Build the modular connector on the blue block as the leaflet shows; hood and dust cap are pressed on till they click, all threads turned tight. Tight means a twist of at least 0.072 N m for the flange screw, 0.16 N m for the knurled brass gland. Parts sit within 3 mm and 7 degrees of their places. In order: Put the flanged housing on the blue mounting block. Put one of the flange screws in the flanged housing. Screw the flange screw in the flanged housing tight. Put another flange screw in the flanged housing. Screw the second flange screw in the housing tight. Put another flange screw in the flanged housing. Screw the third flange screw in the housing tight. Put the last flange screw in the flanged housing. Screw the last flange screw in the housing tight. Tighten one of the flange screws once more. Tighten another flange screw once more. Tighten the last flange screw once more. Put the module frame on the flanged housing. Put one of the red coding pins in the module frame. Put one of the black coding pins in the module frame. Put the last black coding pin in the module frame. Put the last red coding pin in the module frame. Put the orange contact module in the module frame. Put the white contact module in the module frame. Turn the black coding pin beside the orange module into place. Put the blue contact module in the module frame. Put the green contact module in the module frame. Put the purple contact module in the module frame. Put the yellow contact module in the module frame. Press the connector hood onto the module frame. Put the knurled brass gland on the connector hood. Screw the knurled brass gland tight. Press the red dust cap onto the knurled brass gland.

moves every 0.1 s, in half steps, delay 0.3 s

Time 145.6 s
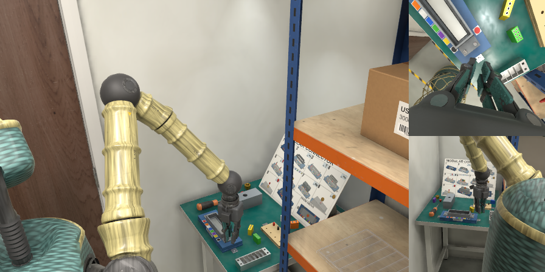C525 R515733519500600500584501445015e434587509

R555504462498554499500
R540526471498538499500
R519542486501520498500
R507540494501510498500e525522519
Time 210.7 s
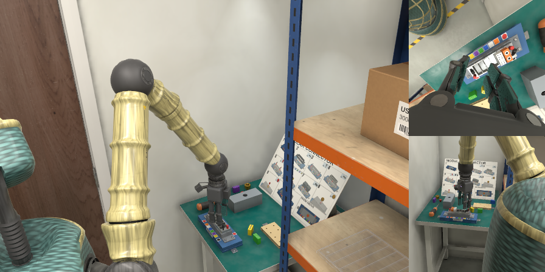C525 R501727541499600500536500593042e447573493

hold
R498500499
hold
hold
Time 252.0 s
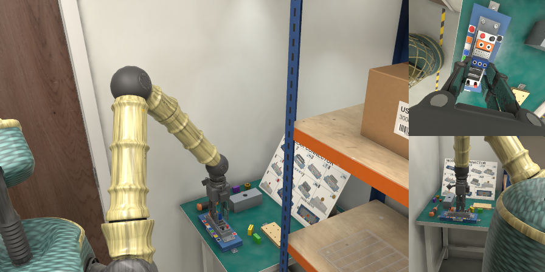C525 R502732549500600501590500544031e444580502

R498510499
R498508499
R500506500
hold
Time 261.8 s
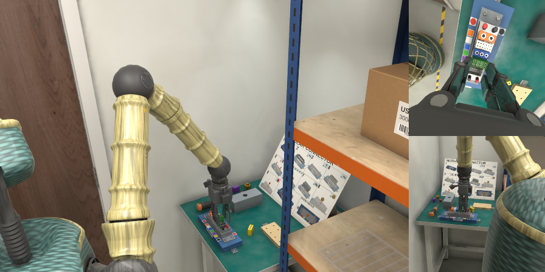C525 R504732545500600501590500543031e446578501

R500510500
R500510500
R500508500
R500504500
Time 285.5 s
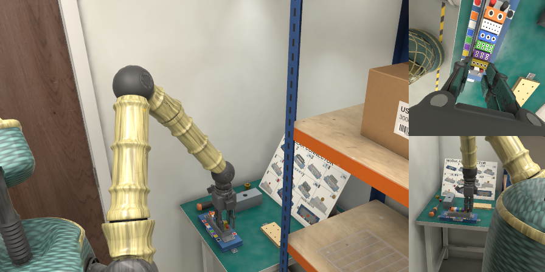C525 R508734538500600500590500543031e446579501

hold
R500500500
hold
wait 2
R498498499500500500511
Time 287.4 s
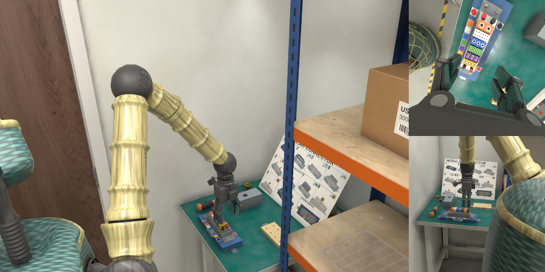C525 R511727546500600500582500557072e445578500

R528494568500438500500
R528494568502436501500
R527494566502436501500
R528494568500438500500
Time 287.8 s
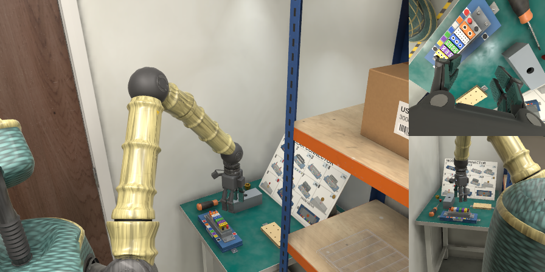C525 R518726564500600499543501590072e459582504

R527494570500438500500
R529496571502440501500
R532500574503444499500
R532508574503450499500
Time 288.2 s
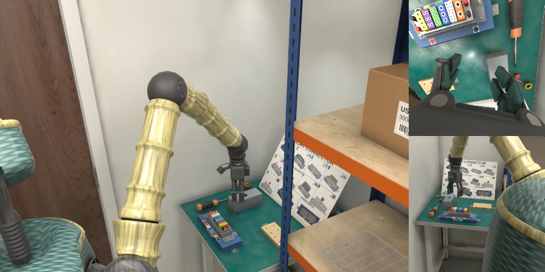C525 R525724579499600499496501600072e472587506

R520530556500464500500
R511546531500478500500
R504542510
R500528500
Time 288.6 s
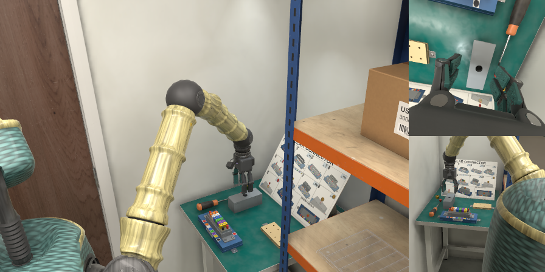C525 R531727594500600499460501592072e483597511

R496514498
R496506498
R500502500
hold
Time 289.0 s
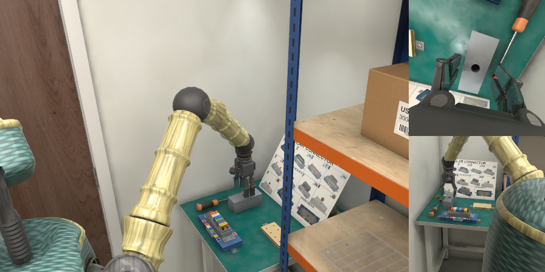C525 R532734595500600499457501590073e485601514

hold
hold
R502502496
R506506496502500501500
R506508496
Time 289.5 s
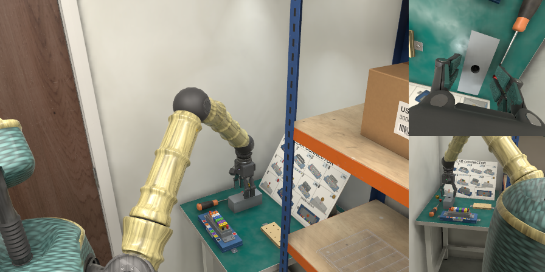C525 R532735595500600499457501590073e485601514

R501510498
R498516499
R498522499
R500524500
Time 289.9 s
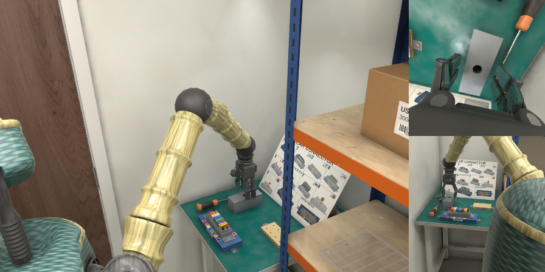C525 R533737594499600500457500590072e486602514

R500520500
R497514501
R498508499
hold
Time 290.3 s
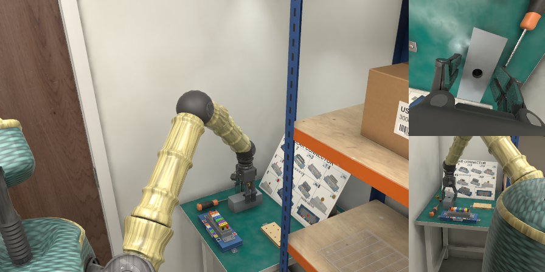C525 R533742594499600500457500590073e487605516

hold
R498498499
hold
R498498499500500500460
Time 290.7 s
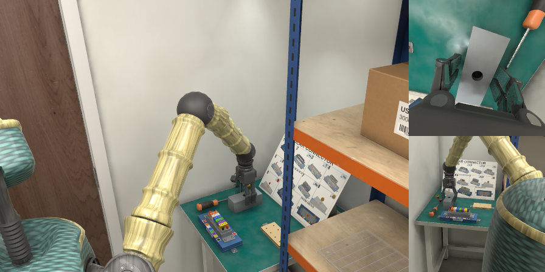C525 R533743594499600500457500590073e487606516

R498498499500500500460
R500500500500500500460
R500500500500500500460
R500500500501500498490
R500500500501500498490
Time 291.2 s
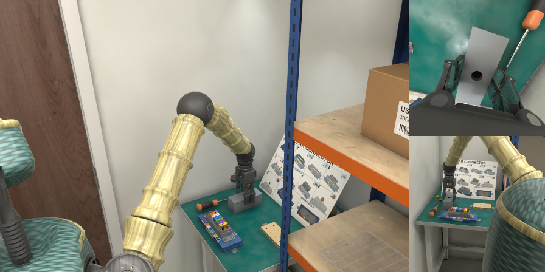C525 R533743595499600500457500590055e487606516

R500500500500500500490
hold
hold
hold
hold
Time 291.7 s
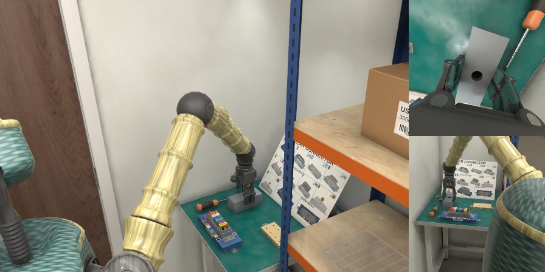C525 R533743595499600500457500590055e487606516

R499482497
R496464494500504500500
R484450480501516498500
R470444463501530498500
R460450451500544500500
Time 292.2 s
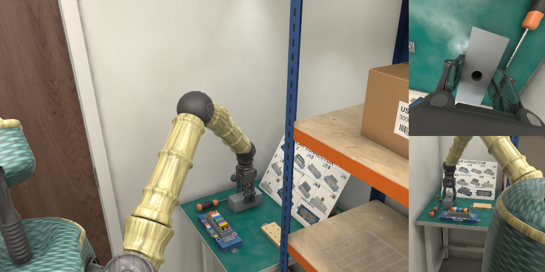C525 R533740594499600500458500591055e487603515

R458460445499552502500
R461468444498558499500
R461470444498562499500
R459468448498562499500
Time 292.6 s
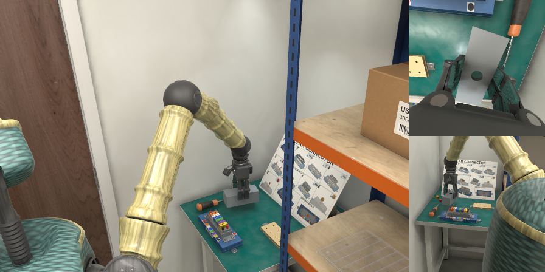C525 R525730584500600501487499599055e475592509

R461468449497562501500
R463470450499564502500
R463472450500564500500
R462470447498562499500
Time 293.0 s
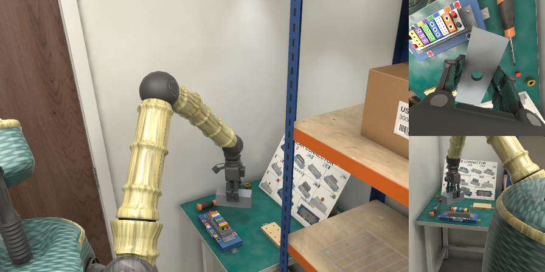C525 R518724574500600500528500596055e463586507

R460468446498560499500
R456472440500556500500
R457480438499550502500
R467506454497536501500
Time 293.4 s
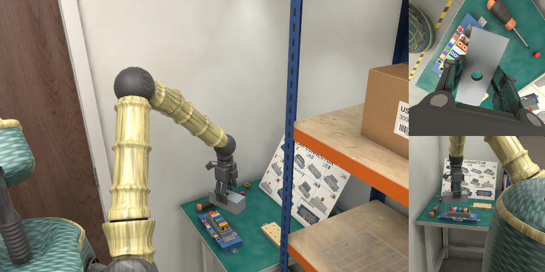C525 R509718561500600500574500568055e441579502

R480532474498520499500
R491540490498508499500
R499528497
R499514497
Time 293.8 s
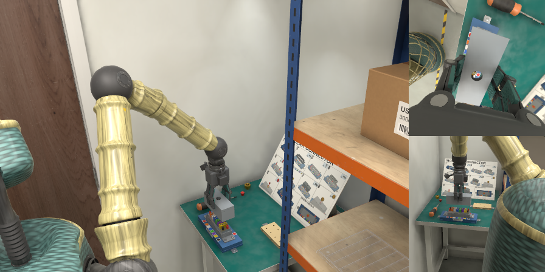C525 R501719551500600500590500544055e431579499

R498506499
hold
hold
hold
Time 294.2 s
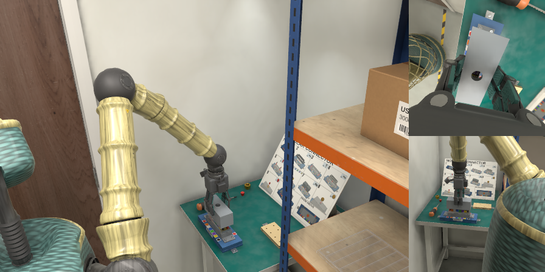C525 R501723551500600499590500543055e432580501

R503506499500500504500
R504516500501500509500
R509522499502500512500
R509522499500500511500
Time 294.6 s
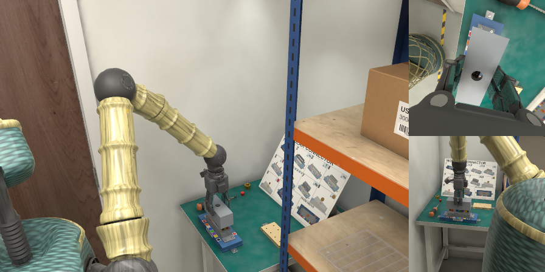C525 R501724551500600499590500544055e432580502

R505516498500500506500
R500512500
R498508499
R498506499
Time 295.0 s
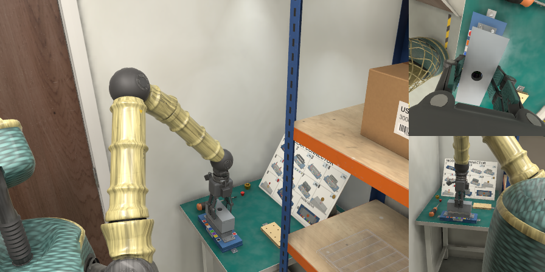C525 R503729551492600499590508543055e443581504

R498502499
R496500500
R493500501
R493500501
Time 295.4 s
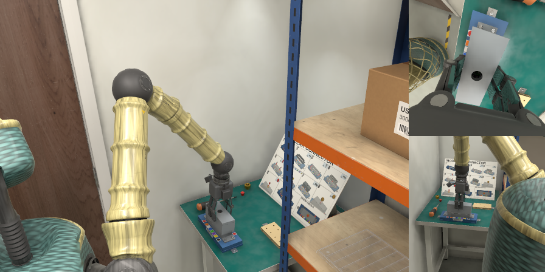C525 R503731551492600499590508543055e444582505

R493500501501502498500
R496500500502500494500
R494500500501500492500
R496500500501500492500
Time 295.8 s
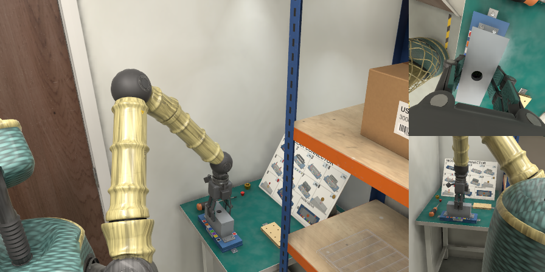C525 R502731551493600499590507543055e442583505

R496502498502500494500
R498502499502500496500
hold
hold
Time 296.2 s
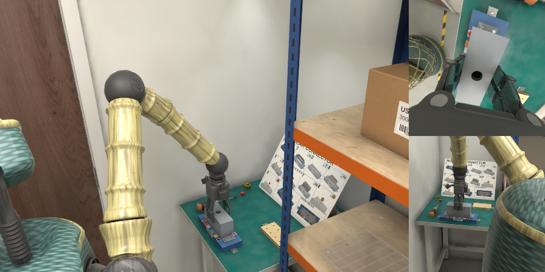C525 R501732551498600500590502543055e438583505

hold
R500502500
R500506500
R498508499
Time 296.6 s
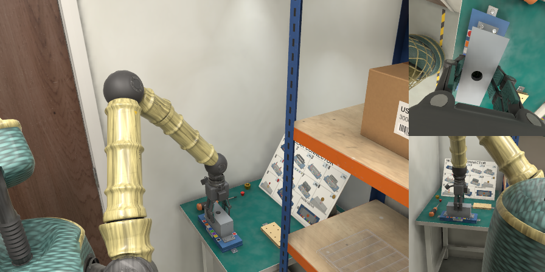C525 R501732551499600500590500543055e437583505

R500510500
R500514500
R500518500
R500522500
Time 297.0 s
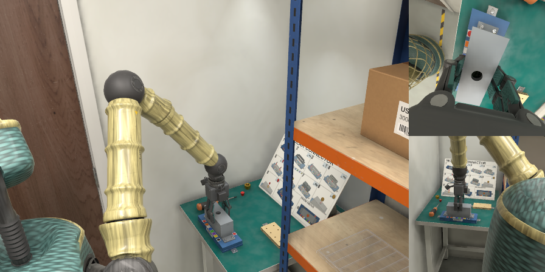C525 R501733551499600500590500543055e438583506

R500526500
hold
hold
R500524500
hold
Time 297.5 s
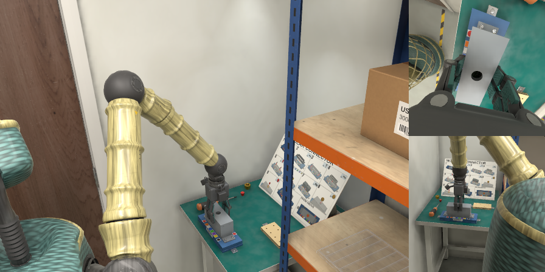C525 R501733551500600500590500543055e438584506

hold
R500514500500500500516
R500504500
R500500500
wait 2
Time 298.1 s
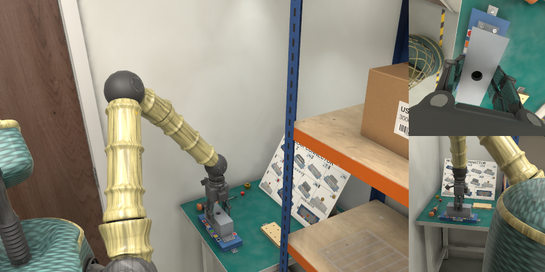C525 R501734551499600500590500543063e438584506

hold
hold
hold
hold
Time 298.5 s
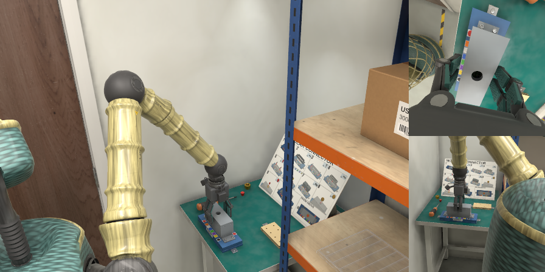C525 R501733551500600501590500543072e438583506

R500480500
R499458502
R499436502500498500500
R503424508500494500500
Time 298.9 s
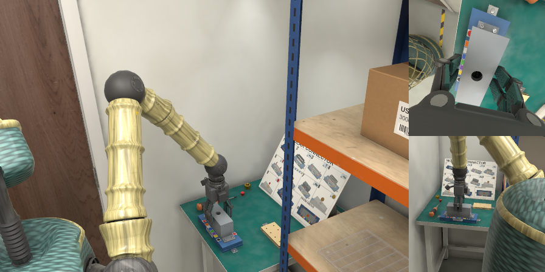C525 R501733551499600500590500543072e437583505

R517432537500484500500
R530452567498472499500
R541478587497464501500
R545496593500460500500
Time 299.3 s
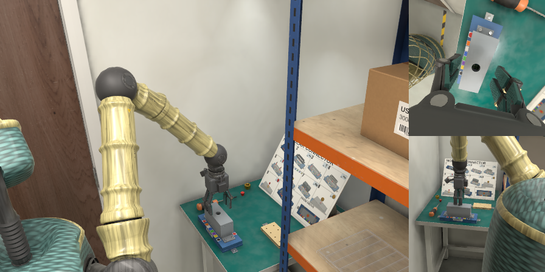C525 R502718553500600501588500547072e433578499

R544502590500456500500
R542500591500454500500
R540500591502452501500
R542502590503450499500
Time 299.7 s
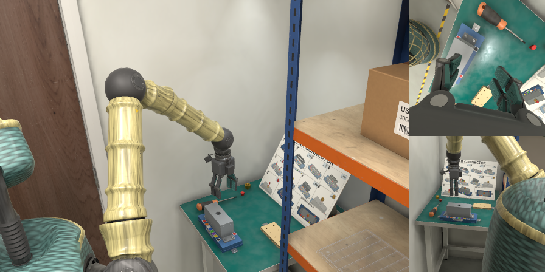C525 R511714571499600499572501569072e444584506

R541502587503448499500
R539502588502448501500
R538500590502448501500
R541502589503448499500
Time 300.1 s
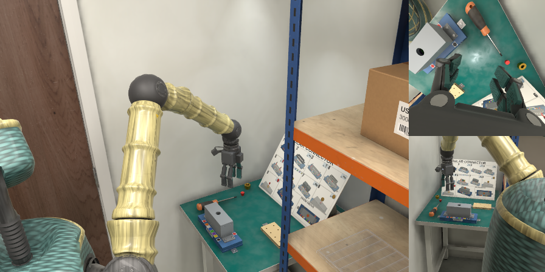C525 R519714589499600499547501589072e455590512

R541502589503450499500
R539504588502452501500
R537522583502454501500
R533548570503458499500
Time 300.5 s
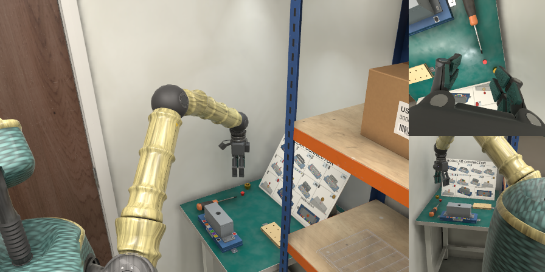C525 R529714610500600499504501600072e473605521

R519576543503462499500
R504594517502468501500
R496592505502478501500
R495576502501488498500
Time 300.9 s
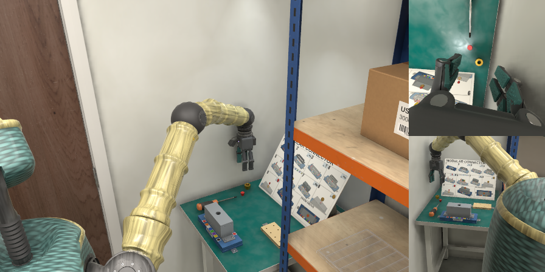C525 R537721627500600499471501596071e484623528

R496552500501494498500
R496534500
R496520500
R496512500
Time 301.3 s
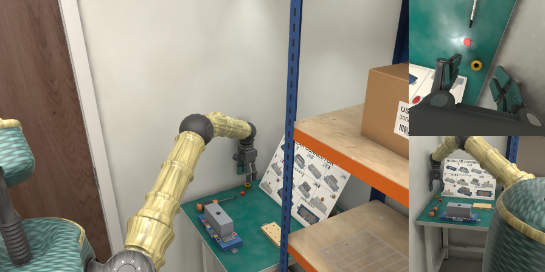C525 R538738628499600500457500590071e486631531

hold
hold
hold
R501502503498500499471
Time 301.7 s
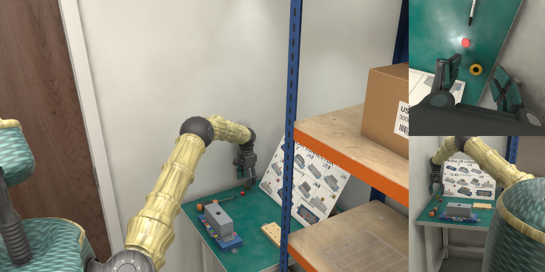C525 R538742627500600500457500590071e486633531

R506504502497500501500
R506510502
R503514499
R498516499
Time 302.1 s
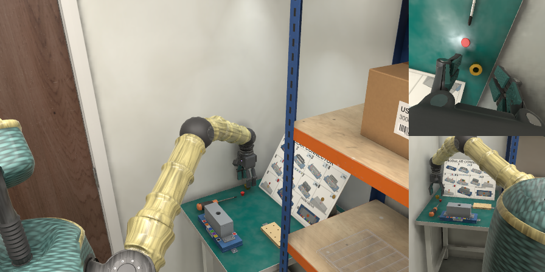C525 R538743628500600500457500590053e487634532

R496518498
R498514499
R501508498
hold
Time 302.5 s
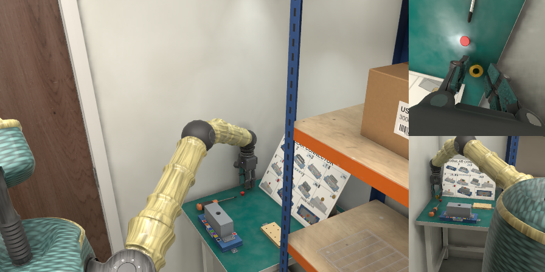C525 R538747628499600499457500590042e487637533

R498500499
hold
hold
R498498499500500500460
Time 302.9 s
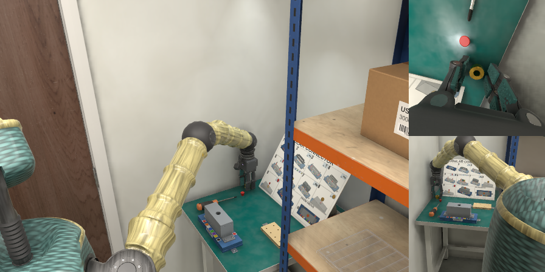C525 R539748628499600499457500590042e488638533

R499498497500500500460
R498498499500500500462
hold
hold
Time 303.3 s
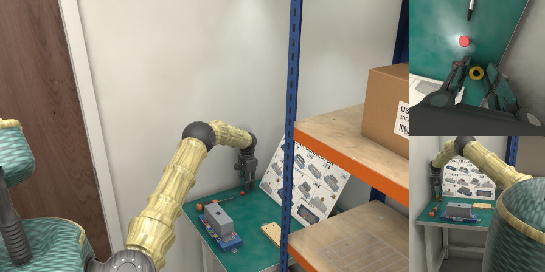C525 R539748628499600499457500590026e488638533

hold
R499480497
R497462492
R486450472
R473448450
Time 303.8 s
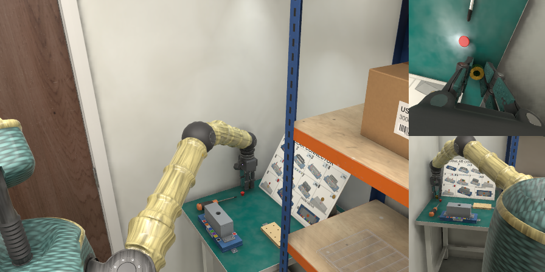C525 R539748628499600499457500590025e488638533

R464452431
R459458417
R456462410498500499500
R456464410
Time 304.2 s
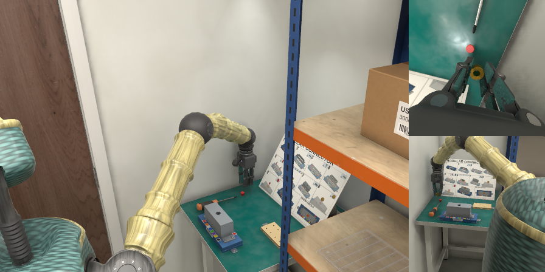C525 R535738620499600500457500590025e484620526

R456464410
R456464410
R456464410
R456464410
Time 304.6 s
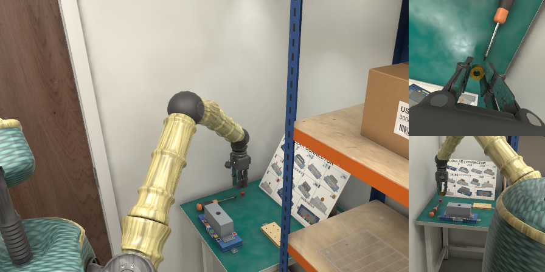C525 R526730601500600500457500590025e477599515

R455464411
R455464411500500500500
R458466410
R456466410
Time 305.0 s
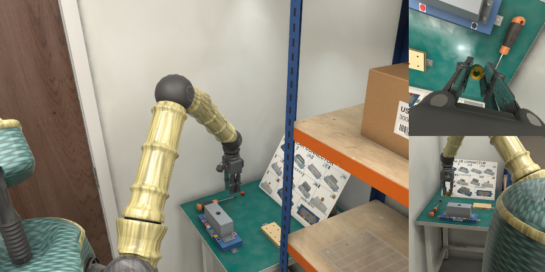C525 R517724584500600500457500590025e473587505

R456468410
R457478417
R469508439
R484536467
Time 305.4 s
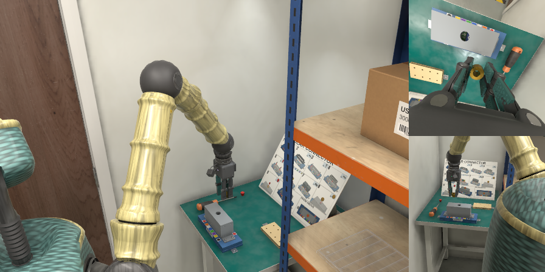C525 R507716562500600501457499590025e464570487

R492542488
R497530497
R499514497
R498506499
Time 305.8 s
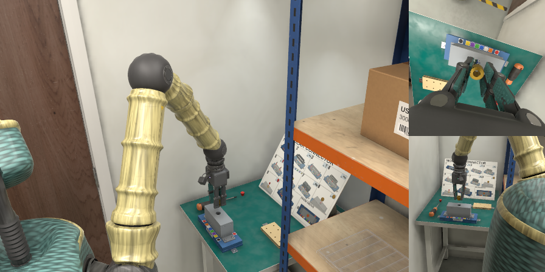C525 R501719551500600500457500590025e463569485

hold
hold
hold
hold
